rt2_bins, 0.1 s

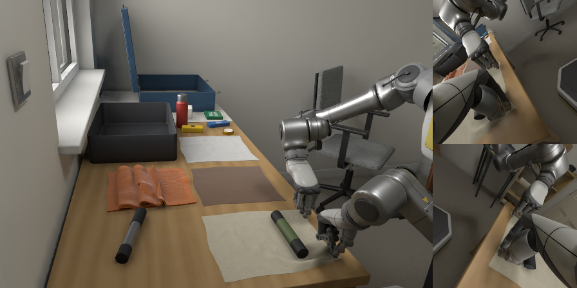R 510 -80 20, 0 0 -100, 5 100 0, 0, tips 17 42 134, 17 59 135, 7 47 80, -11 44 71. L 518 91 14, 0 0 -100, -5 100 0, 0, tips 18 -47 132, 19 -56 133, 7 -48 68, -11 -46 60. Base. Camera 990 695 551, -24 -90 -36, -97 24 5

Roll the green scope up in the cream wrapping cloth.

0 128 127 128 128 128 128 252 127 125 128 128 130 128 128 128 128 128 128 128 128 128 128 128 128 128 255 128 128 128 128 128 128 128 128 128 128 128 128 128 128 128
